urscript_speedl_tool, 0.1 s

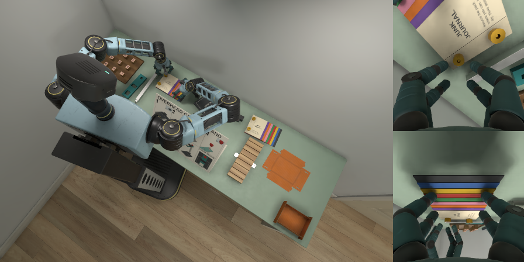R -125 1219 648, -48 82 32, -54 0 -84, 69, tips 18 -42 131, 19 43 131, -19 44 131, -19 -44 131. L -222 1199 767, -2 100 8, -94 1 -34, 33, tips 18 25 131, 19 -24 131, -19 -22 131, -19 22 131. Base. Camera 2009, -2 95 30, 100 2 0

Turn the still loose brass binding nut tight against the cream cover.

speedl(in_tool([0.000, 0.000, 0.000, 0.00, 0.00, 0.00]), a=5) # right
rq_move(88) # right
set_thumb([0.000, 0.000, 0.000]) # right
set_index([0.000, 0.000, 0.000]) # right
set_middle([0.000, 0.000, 0.000]) # right
set_ring([0.000, 0.000, 0.000]) # right
speedl(in_tool([0.002, 0.024, -0.043, -0.05, -0.01, -0.66]), a=5) # left
rq_move(181) # left
set_thumb([0.000, 0.000, 0.000]) # left
set_index([0.000, 0.000, 0.000]) # left
set_middle([0.000, 0.000, 0.000]) # left
set_ring([0.000, 0.000, 0.000]) # left
set_base([0.000, 0.000, 0.00])
